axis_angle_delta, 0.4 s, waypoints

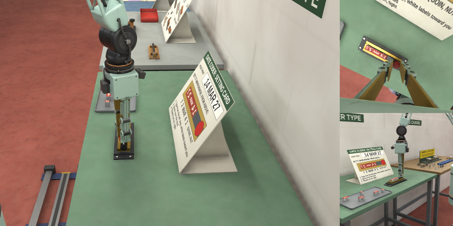R 355 -449 78, 0 -1 -100, -93 -36 0, 26. Camera -664 -506 758, 86 -8 -51, -8 -100 2

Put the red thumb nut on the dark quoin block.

position: -0.1 -0.1 -0.6; rotation: 0.16 0.98 0.12 0.1; gripper: 2.1
